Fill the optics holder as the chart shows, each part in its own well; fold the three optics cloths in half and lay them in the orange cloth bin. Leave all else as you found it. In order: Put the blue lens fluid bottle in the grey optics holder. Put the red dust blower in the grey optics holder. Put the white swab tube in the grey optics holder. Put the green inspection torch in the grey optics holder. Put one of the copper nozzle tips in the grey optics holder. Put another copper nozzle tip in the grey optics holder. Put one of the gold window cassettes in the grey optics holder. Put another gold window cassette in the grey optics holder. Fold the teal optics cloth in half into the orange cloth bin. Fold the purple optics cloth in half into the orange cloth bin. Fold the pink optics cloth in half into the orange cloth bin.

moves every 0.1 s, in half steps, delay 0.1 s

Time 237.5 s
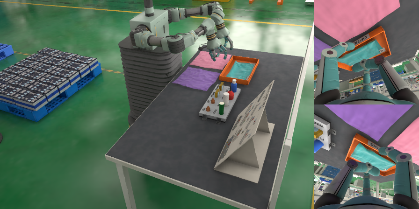C536 R582716667528595485547500588054t500523612i535521647m464521646e512666631 L605715710528595485547500588056t500474611i536480647m465480646e592668788

Rt500500502
Rt500500503 L496496502
Rt500500503
R498498500
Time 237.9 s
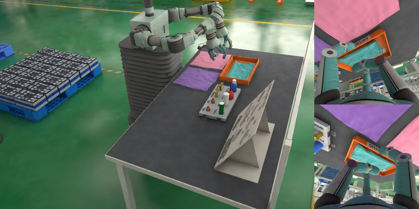C536 R581715668527595485547500588054t500523616i535521647m464521646e512666631 L604715710527595486547500588055t500474611i536480647m465480646e592668788

hold
Rt500500498
hold
L498498500
Rt500500498 L500498500
Rt500500497
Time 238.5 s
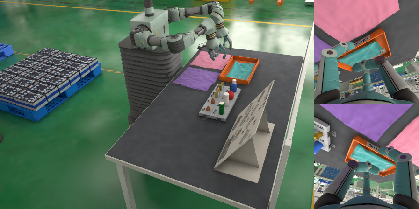C536 R582715668527595485547500588054t500523614i535521647m464521646e512666631 L604715710527595486547500588055t500474611i536480647m465480646e592668788

hold
Rt500500497 L498498500
hold
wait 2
L508498496498500498500
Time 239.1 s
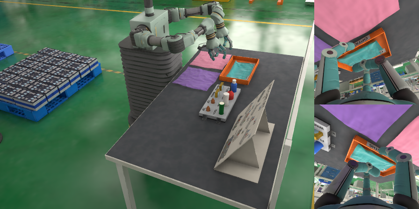C536 R581715668527595485547500588054t500523610i535521647m464521646e512666631 L604715710527595486547500588056t500474611i536480647m465480646e592668788

Rt500500501 L518500490
L536502484498500496500
Rt500500502 L550502476496500494500
Rt500500502 L566504469496500490500
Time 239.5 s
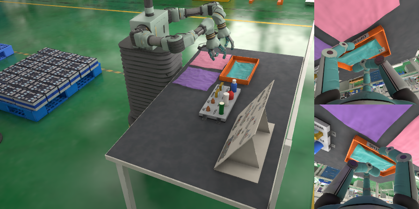C536 R581715668527595485547500588054t500523611i535521647m464521646e512666631 L609716708529595485547500588056t500474611i536480647m465480646e592669787

Rt500500502 L578506463494500488500
Rt500500502 L588506461494500488500
Rt500500502 L592506459494500488500
Rt500500503 L592506459494500488500
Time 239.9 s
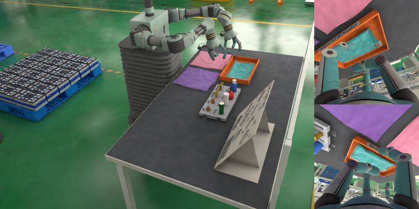C536 R582715668527595485547500588054t500523614i535521647m464521647e512666631 L622717702534592482547500588055t500474611i536480647m465480646e592671781

L592506459494500488500
L590506459494500488500
L590508459492500488500
Rt500500499 L586522461492500488500
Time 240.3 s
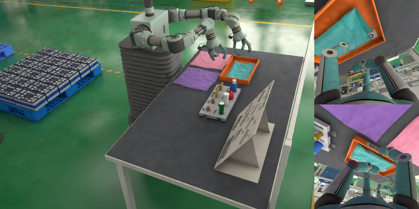C536 R582715668527595485547500588054t500523616i535521647m464521646e512666631 L637718695539590479547500588056t500474611i536480647m465480646e590673773

Rt500500498 L578536465494500488500
L560550473496500490500
L542558480
L524554488
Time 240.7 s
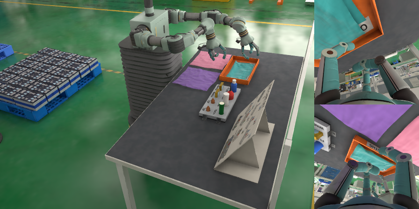C536 R582715668527595485547500588054t500523614i535521647m464521646e512666631 L649725689543587477547500588055t500474611i536480647m465480646e588679765

Rt500500497 L512548494
L504534498
L500524500
L498512502
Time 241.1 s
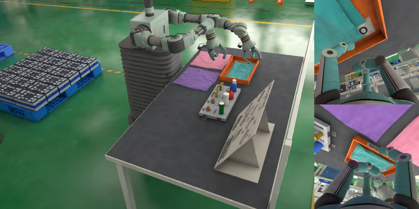C536 R581715668528595485547500588054t500523611i535521647m464521646e512666631 L651732688544587477547500588056t500474611i536480647m465480646e587683762

hold
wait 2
Rt500500501
Rt500500502
Rt500500502
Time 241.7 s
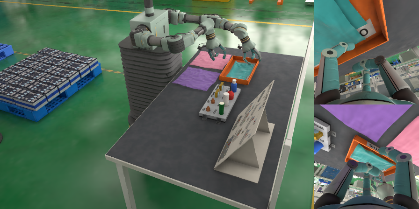C536 R581715668527595485547500588054t500523613i535521647m464521646e512666631 L651733688544587477547500588056t500474611i536480647m465480646e587683763

Rt500500502
Rt500500502
Rt500500503 L496496502
hold
hold
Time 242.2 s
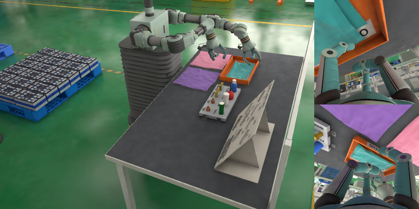C536 R581715668527595485547500588054t500523616i535521647m464521646e512666631 L651733688544587477547500588055t500474611i536480647m465480646e587683763

Rt500500499
Rt500500498
hold
hold
Rt500500497 L498498502
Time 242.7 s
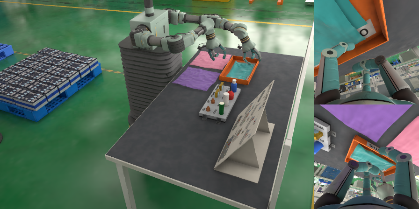C536 R581715668527595485547500588054t500523614i535521647m464521647e512666631 L651733688544587477547500588055t500474611i536480647m465480646e587683763

Rt500499498 L498500502
Rt500499497 L496504502
Rt500500498 L496506502
L496506502
L498506502
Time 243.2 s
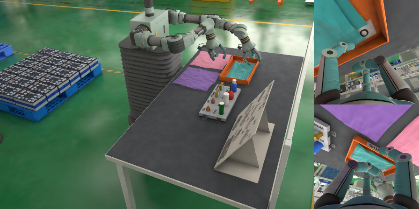C536 R581715668528595485547500588054t500523611i535521647m464521646e512666631 L651734688544587477547500588056t500474611i536480647m465480646e587684763

L498506502
Rt500500501 L496506502
L496506502
Rt500500502 L496506502
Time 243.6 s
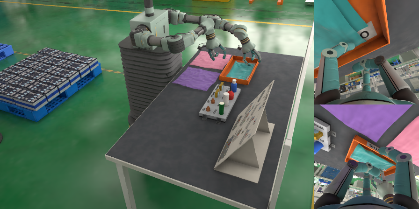C536 R581715668527595485547500588054t500523611i535521647m464521646e512666631 L651736688544587477547500588055t500474611i536480647m465480646e587685763

Rt500500502 L498506502
Rt500500502 L498506502
Rt500500502 L498506502
Rt500500503 L496506502
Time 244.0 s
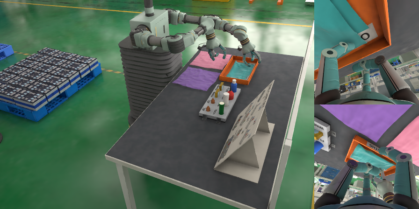C536 R581715668528595485547500588054t500523613i535521647m464521646e512666631 L651737688544587477547500588056t500474611i536480647m465480646e587686762

hold
hold
Rt500500499
L498500502
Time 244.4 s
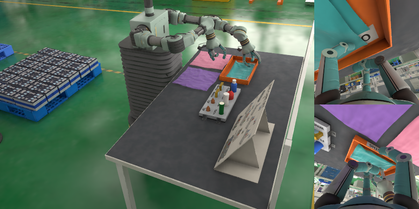C536 R581715668528595485547500588054t500523615i535521647m464521646e512666631 L651738688544587477547500588055t500474611i535480646m465480646e587686763

hold
Rt500500499
Rt500500497
L496500504
L494500506
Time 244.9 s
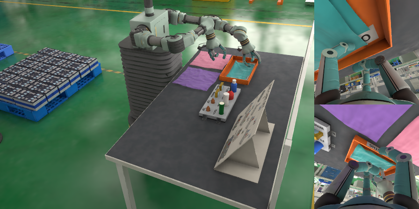C536 R581715668528595485547500588054t500523613i535521647m464521646e512666631 L651738688544587476547500588055t500474611i534480646m465480646e587686762

Rt500500498 L494500510
L492498512
L492498514
Rt500500501 L492498514
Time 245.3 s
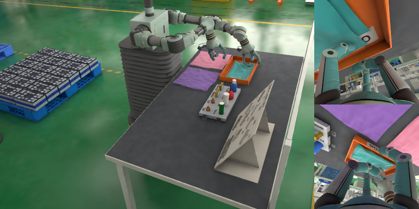C536 R581715668527595486547500588054t500523611i535521647m464521646e512666631 L650738689544587477547500588054t500474611i533480646m465480646e588687765

L490498512
Rt500500502 L490498512
L492498514
Rt500500502 L492498514
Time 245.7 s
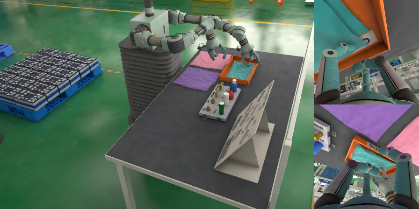C536 R581715668528595485547500588055t500524612i535521647m464521646e512666631 L649738691544587477547500588054t500474611i533480646m465480646e589687768

Rt500500502 L492498512
Rt500499503
L496498504
hold
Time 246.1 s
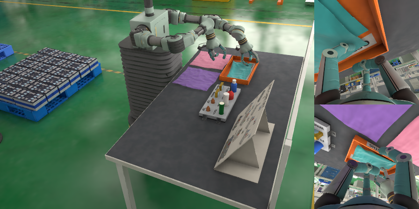C536 R581715668528595485547500588054t500523615i535521647m464521646e512666631 L648738693544587476547500588054t500474611i533480646m465480646e589687769

Rt500500501
Rt500501499
Rt500501498
hold
Rt500500499
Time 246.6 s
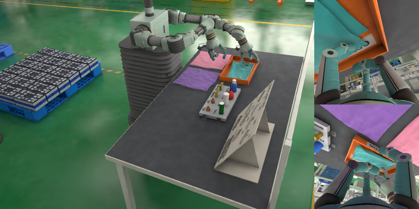C536 R581715668528595485547500588054t500523614i535521647m464521646e512666631 L648738693544587477547500588054t500474611i533480646m465480646e589687769

Rt500499497
Rt500499498
Rt500499498 L498496502
Rt500500497 L498492502
Rt500500498 L498486502
